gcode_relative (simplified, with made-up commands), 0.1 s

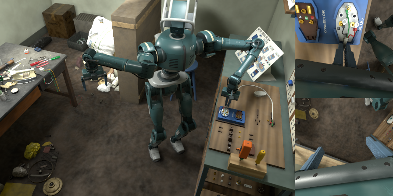R 164 -571 345, 0 0 -100, 0 100 0, 110. L 356 257 82, 1 0 -100, -76 -64 -1, 6. Base. Camera 1252 -659 1253, -68 25 -69, 35 94 0

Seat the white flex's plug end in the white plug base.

T2 G91 G1 X0.3 Y-0.9 Z5.2 A0.0 B-0.1 C2.0 S0.2
